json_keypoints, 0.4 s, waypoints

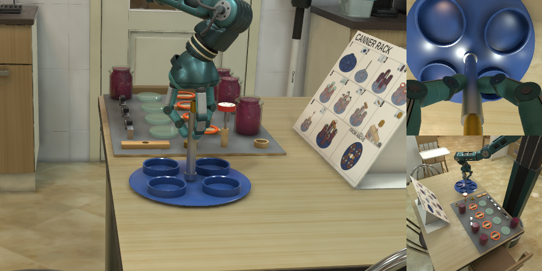R 293 -397 113, 4 -4 -100, 84 -54 6, 11, tips 0 -18 152, 10 6 150, -10 6 150. Base. Camera -174 -1592 509, 36 88 -30, 93 -36 5
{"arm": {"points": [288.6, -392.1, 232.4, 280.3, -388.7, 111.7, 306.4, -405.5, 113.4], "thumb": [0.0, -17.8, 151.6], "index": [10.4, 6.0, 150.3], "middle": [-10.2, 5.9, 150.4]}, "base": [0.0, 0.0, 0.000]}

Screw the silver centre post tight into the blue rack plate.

{"arm": {"points": [293.2, -388.0, 233.1, 292.7, -384.5, 112.8, 295.8, -404.3, 113.9], "thumb": [0.0, 4.0, 139.8], "index": [-9.5, -6.9, 135.4], "middle": [10.7, -8.1, 134.4]}, "base": [0.0, 0.0, 0.001]}
